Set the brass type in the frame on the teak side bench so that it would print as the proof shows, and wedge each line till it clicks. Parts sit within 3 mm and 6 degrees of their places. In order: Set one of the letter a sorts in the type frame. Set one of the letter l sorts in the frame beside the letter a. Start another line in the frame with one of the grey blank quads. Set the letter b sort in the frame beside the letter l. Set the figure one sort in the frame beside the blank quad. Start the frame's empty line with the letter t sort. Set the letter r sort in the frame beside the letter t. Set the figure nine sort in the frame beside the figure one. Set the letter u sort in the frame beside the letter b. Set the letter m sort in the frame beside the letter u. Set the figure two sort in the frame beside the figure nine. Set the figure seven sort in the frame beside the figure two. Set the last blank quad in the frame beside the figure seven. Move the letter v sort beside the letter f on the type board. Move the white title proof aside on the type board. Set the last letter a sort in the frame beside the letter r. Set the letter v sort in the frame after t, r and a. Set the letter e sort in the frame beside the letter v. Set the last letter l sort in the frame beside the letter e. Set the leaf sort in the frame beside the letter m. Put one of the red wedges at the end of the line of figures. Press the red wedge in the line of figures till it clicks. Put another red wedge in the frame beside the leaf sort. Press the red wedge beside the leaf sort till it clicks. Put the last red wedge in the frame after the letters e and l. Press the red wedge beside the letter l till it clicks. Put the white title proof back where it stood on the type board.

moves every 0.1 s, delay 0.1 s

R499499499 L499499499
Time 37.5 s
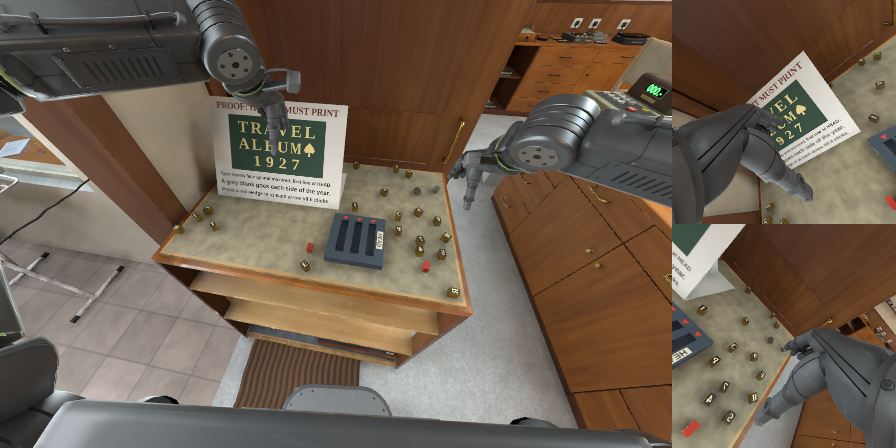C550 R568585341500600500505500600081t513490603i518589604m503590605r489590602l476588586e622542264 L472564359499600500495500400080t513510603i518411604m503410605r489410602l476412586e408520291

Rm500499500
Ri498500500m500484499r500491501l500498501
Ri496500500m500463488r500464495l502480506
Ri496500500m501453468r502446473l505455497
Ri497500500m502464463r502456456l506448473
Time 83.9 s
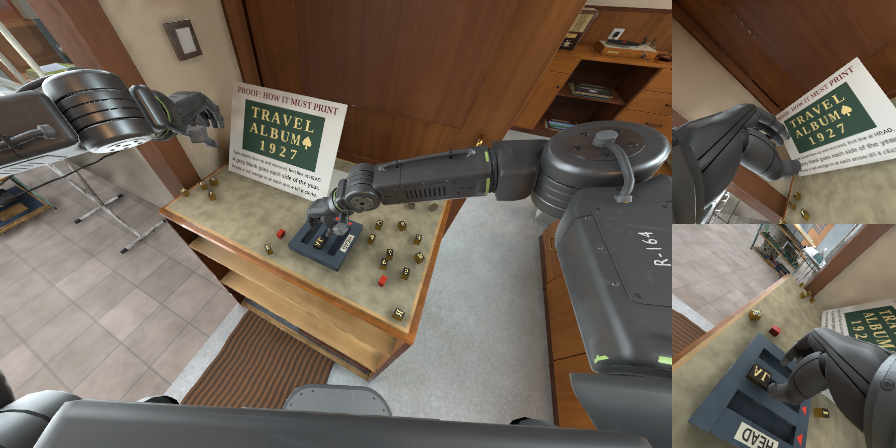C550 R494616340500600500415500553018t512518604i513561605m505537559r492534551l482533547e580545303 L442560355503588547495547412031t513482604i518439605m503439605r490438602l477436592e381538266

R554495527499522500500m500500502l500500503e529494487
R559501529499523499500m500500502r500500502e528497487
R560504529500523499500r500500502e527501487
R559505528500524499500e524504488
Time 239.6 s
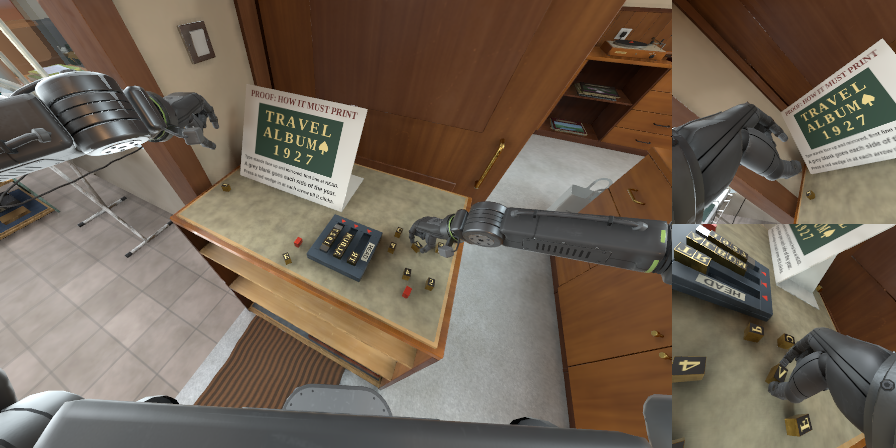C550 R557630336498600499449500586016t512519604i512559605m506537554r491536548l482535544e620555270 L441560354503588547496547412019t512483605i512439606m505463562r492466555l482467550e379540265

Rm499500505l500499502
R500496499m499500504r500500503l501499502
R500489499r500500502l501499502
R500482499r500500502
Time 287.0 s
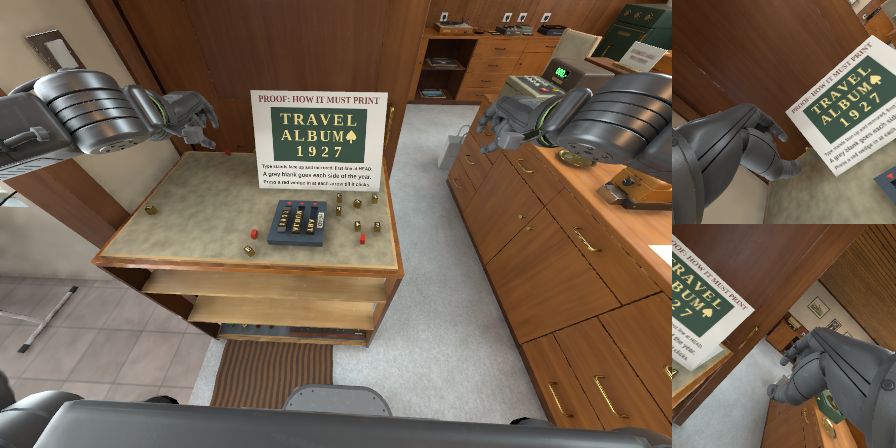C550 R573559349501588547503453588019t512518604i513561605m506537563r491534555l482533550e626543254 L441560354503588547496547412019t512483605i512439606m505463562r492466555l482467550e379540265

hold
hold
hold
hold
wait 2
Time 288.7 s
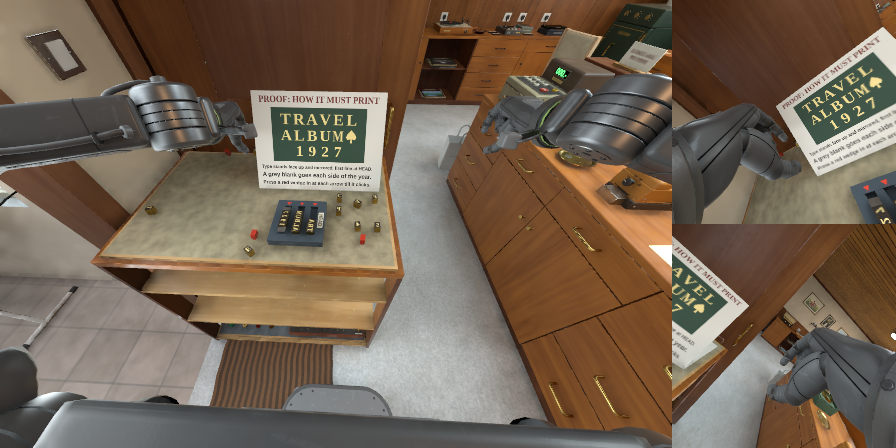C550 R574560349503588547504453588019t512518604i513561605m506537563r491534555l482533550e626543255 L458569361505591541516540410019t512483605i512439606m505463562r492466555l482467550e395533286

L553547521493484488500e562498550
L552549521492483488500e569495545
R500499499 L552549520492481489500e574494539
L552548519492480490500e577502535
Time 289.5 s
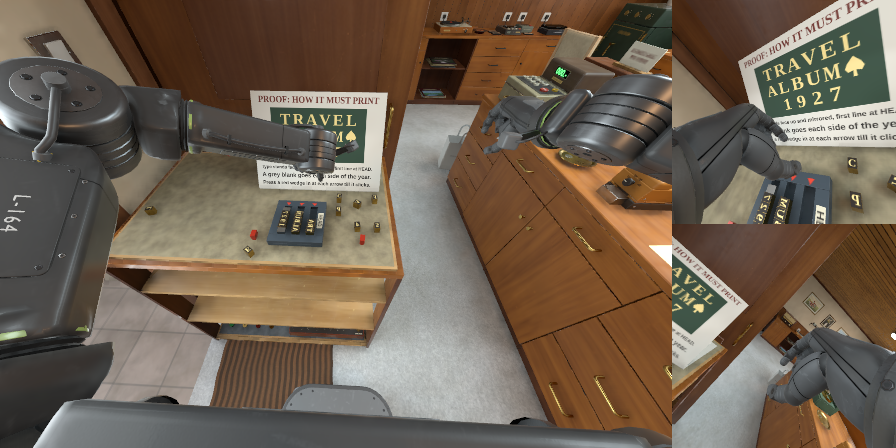C550 R574560349503588547504453588019t512518604i513561605m506537563r491534555l482533550e625543254 L492601374512595527559516421019t512483605i512439606m505463562r492466555l482467550e441536310

L556544510493481493500
L551540507494483494500e567558502
Re500501501 L545536505496485495500e560558495
L533531502497487496500e549549490
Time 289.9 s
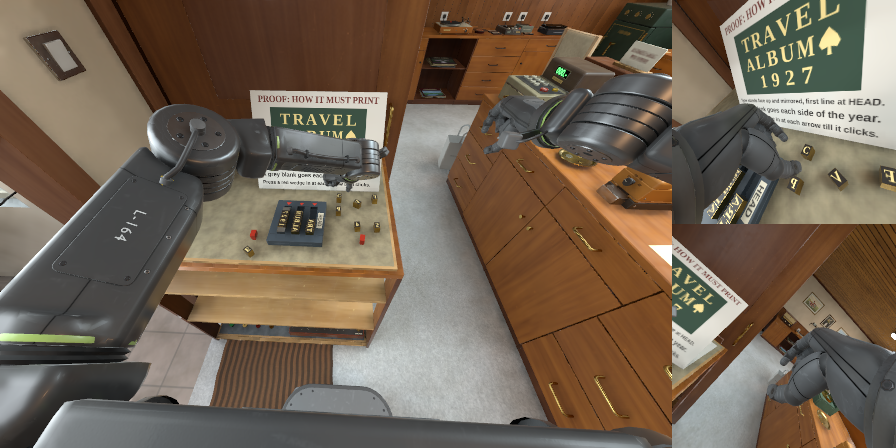C550 R574560348502588547504453588019t512518604i513561605m506537563r491534555l482533550e625543254 L510614377513597522575505434019t512483605i512439606m505463562r492466555l482467550e463553311

L524526501498489496500e543540488
L513517500
L505509500
L500503500
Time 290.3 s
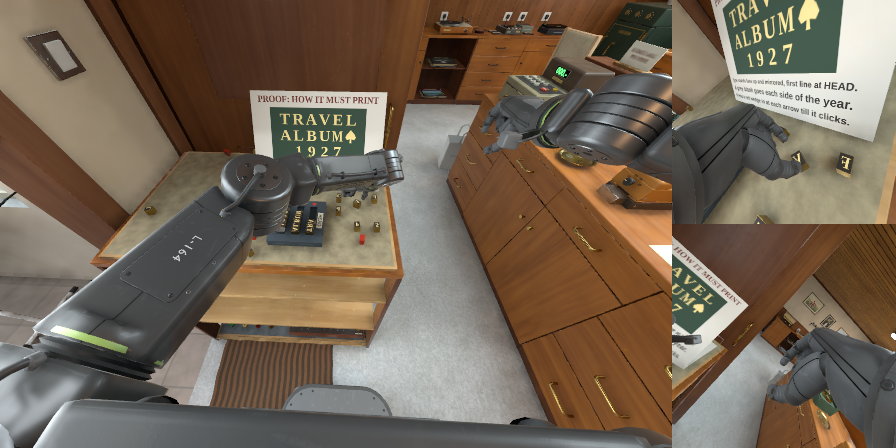C550 R573560348502588547504453588019t512518604i513561605m506537563r491534555l482533550e625543254 L518622377514597521582500443019t512483605i512439606m505463562r492466555l482467550e473562308

hold
hold
hold
hold
hold
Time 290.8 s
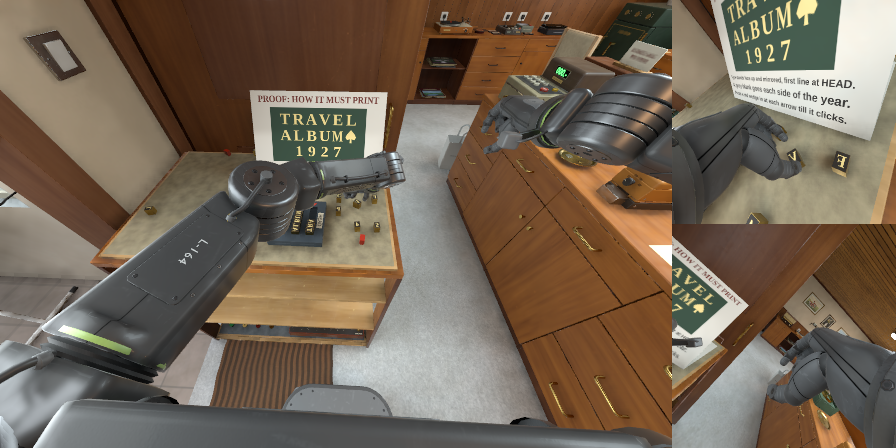C550 R573560348502588547504453588019t512518604i513561605m506537563r491534555l482533550e625543254 L519623378514597521582500443019t512483605i512439606m505463562r492466555l482467550e473563308

L497498499
L496498499
hold
hold
hold
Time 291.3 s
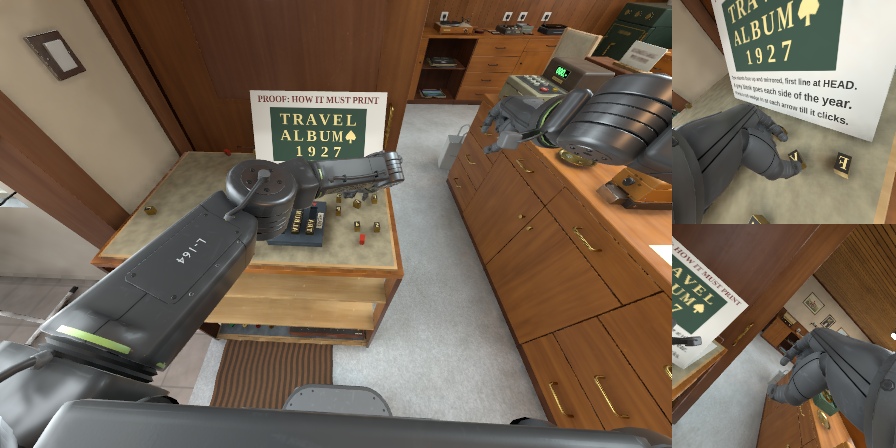C550 R573560348502588547504453588019t512518604i513561605m506537563r491534555l482533550e625543254 L518623378515597521582500443019t512483605i512439606m505463562r492466555l482467550e473563309

L499508497500499500500
L500516496
L500520496e507519495
L499517497e505518496
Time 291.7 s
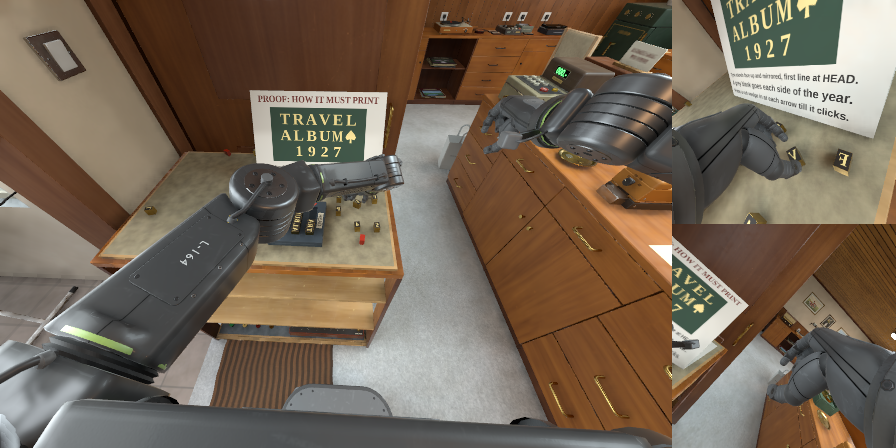C550 R574560348502588547504453588019t512518604i513561605m506537563r491534555l482533550e625543254 L518627377514597521582500443019t512483605i512439606m505463562r492466555l482467550e474565308

L498511498e504514497
hold
hold
Lt500498500i500501500
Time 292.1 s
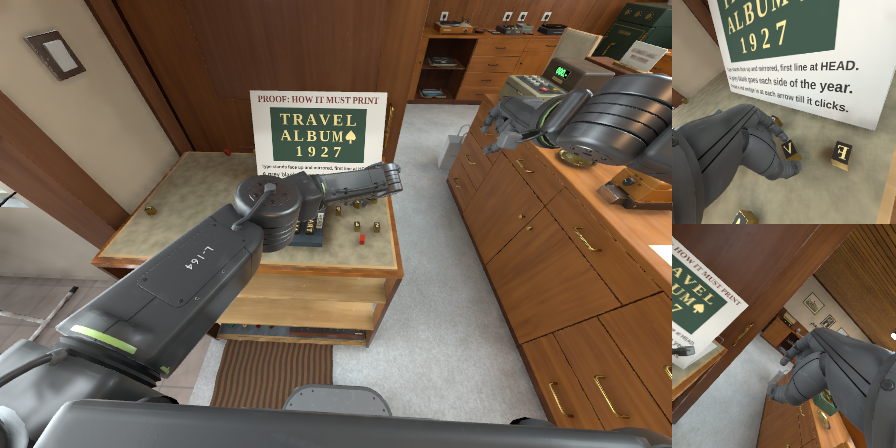C550 R573560348502588547504453588019t512518604i513561605m506537563r491534555l482533550e625543254 L518630377514597521583500444018t512482605i513439606m505463562r492466555l482467550e474569307

Li500502500
Lt500496500i500504500
Lt500493500i500506500
Li500506500
Lt500494500i500506500
Lt500499500i500506500
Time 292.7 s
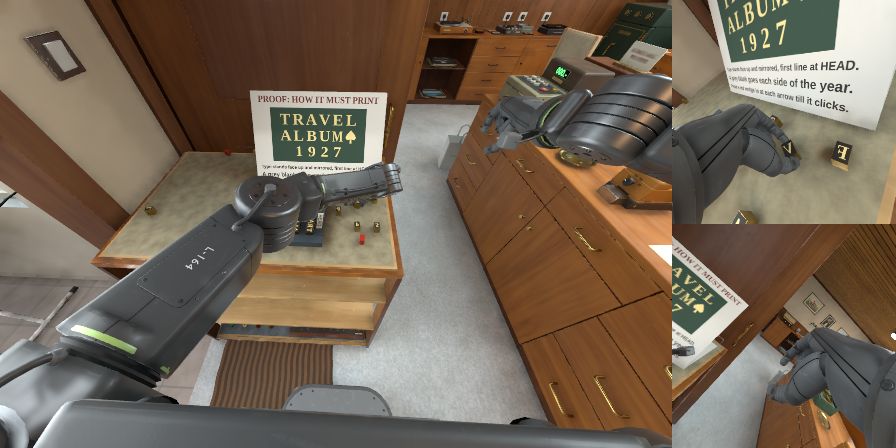C550 R573560348502588547504453588019t512518604i513561605m506537563r491534555l482533550e625543254 L518630377514597521583500444010t512477605i513444606m505463562r492466555l482467550e474569307

Lt501493498i501506498
Lt501487496i502511496m500500498r500500498l500500498
Lt502482494i503515494m500500497
L499498498r500500497l501500498
L499493498i502516495m500500497l501500498
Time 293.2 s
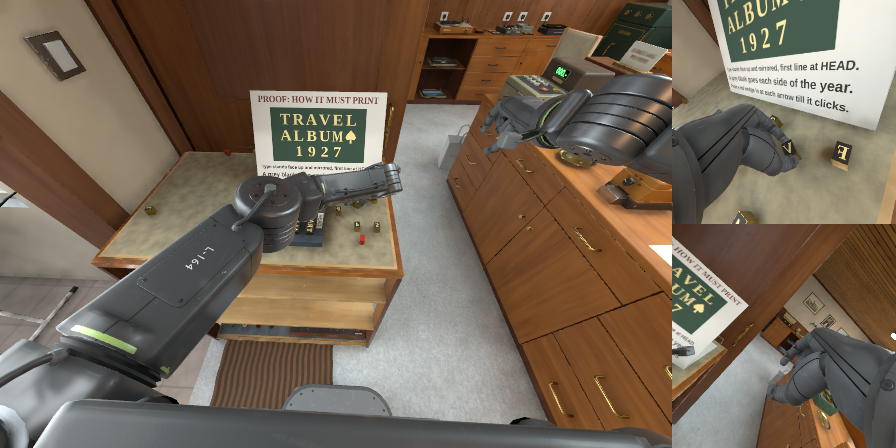C550 R573560348502588547504453588019t512518604i513561605m506537563r491534555l482533550e625543254 L518630377514597521583500444008t513475605i513446605m505463560r492466554l482467548e474569307

L499486499m500500497r500500498e500489501
L499478499r500500498l500500498e501481503
L498473499500501500500e498476504
L496474498499508500500t501485495m500500497r500500498l500500498e484478507
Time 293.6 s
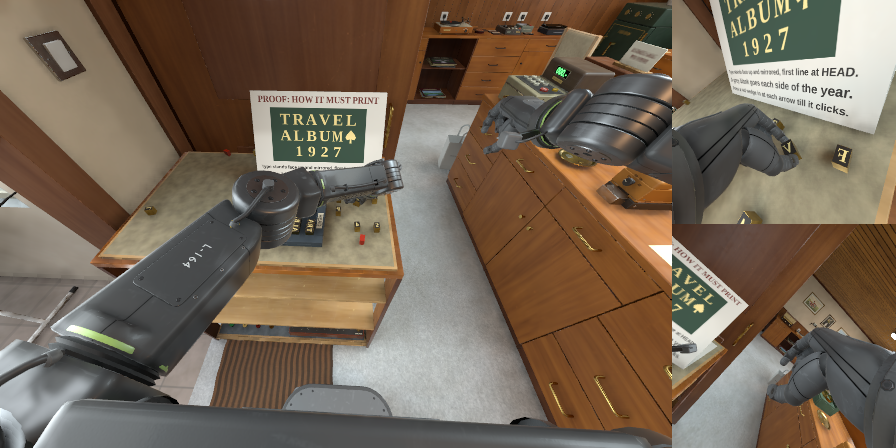C550 R573560348502588547504453588019t512518604i513561605m506537563r491534555l482533550e625543254 L518626377514597522583500443008t513475604i513445605m506463557r492466551l482467546e473563308

L494479497499515500500e470487509
L492484497498522500500r500500498l500499498
L490487497498525500500m500499498r500499498e462486509
L489489497498526500500e462482507
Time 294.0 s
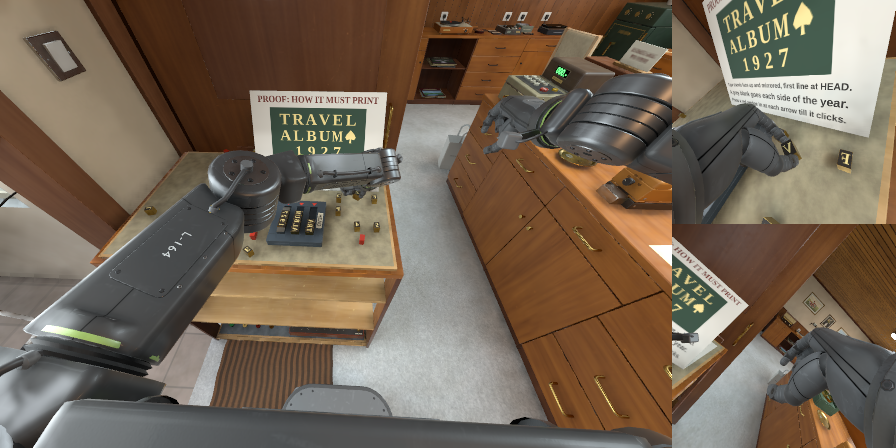C550 R573560348502588547504453588019t512518604i513561605m506537563r491534555l482533550e625543254 L517619377517597518572500431008t513475604i513446605m506463554r492466549l482466544e463559311

L488490497498526499500e465482505
L488492496498525499500e464488503
L487492496497525499500r499499499l500499499e465494502
L487493496497526500500e465498500
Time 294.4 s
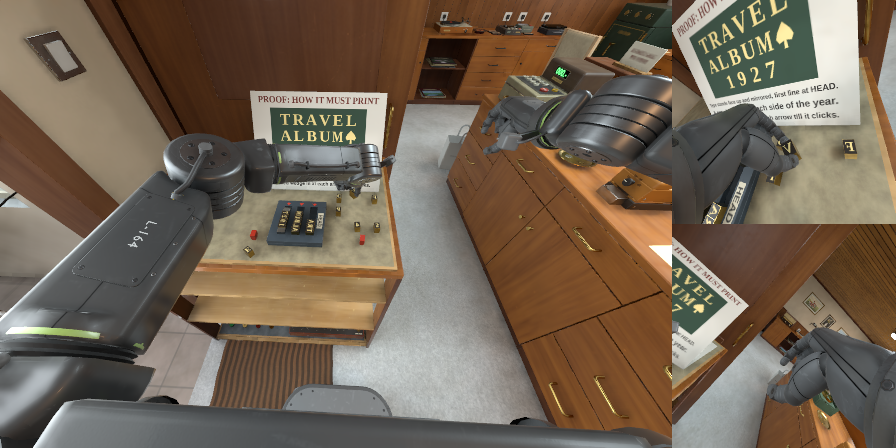C550 R574560348502588547504453588019t512518604i513561605m506537563r491534555l482533550e625543254 L514617376521597510550498413008t513475604i513446605m506462553r492465548l482466544e451554313

L487494496498526499500e468499500
L487494495498526499500
L487495495498525499500
L487495495498526499500
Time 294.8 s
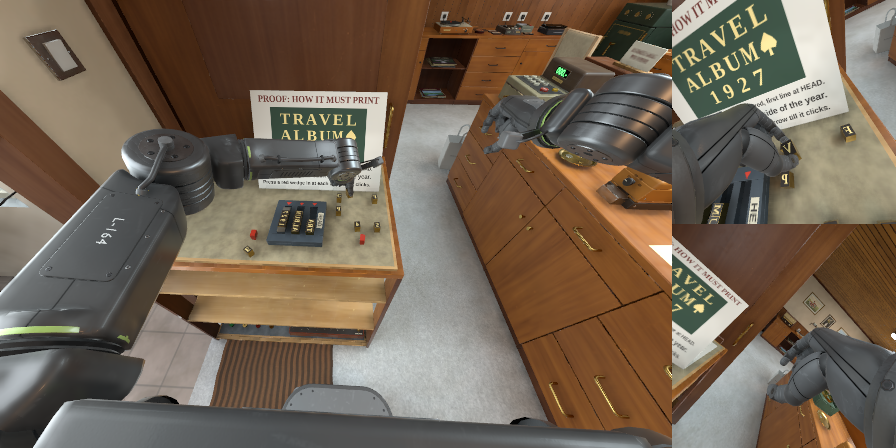C550 R574560348502588547504453588019t512518604i513561605m506537563r491534555l482533550e626543254 L510615375523597501523496403008t513475604i513446605m506462553r491465547l482465543e440553312

L487496495498526498500
L487496494498526498500
L487497494498525498500
L487497494499525498500
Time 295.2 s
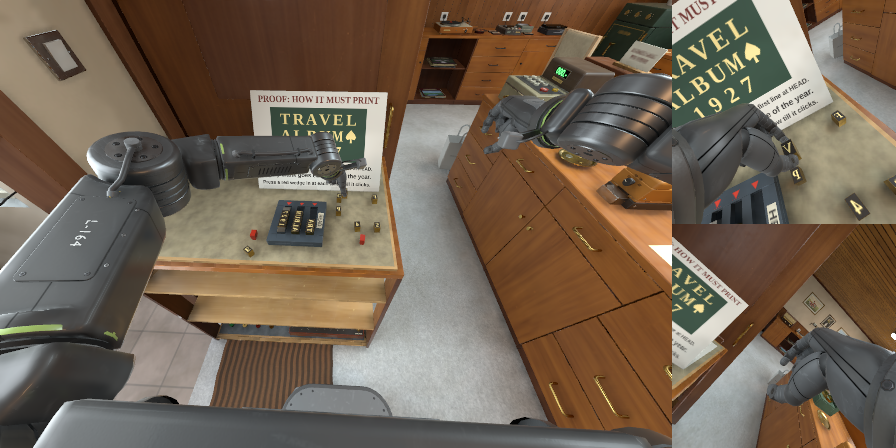C550 R574560348502588547504453588019t512518604i513561605m506537563r491534555l482533550e626543254 L507614373523597492494493400008t513475604i513446605m506462553r491465547l482465543e432554311

L488498494499525498500
L487498493499526498500
L487498493499526498500e485509495
L487499493500526498500e488510496
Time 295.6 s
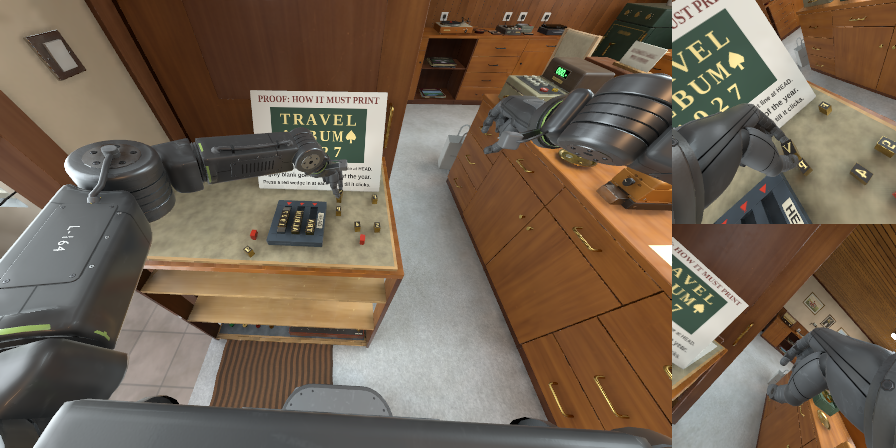C550 R574560348502588547504453588019t512518604i513561605m506537563r491534555l482533550e626543254 L503613371521596484466492406008t512475604i513446605m506462553r491465547l482465543e426556309

L487499493500526497500e491512497
L487500492500526497500
L486500492500526497500
L486501491501526498500
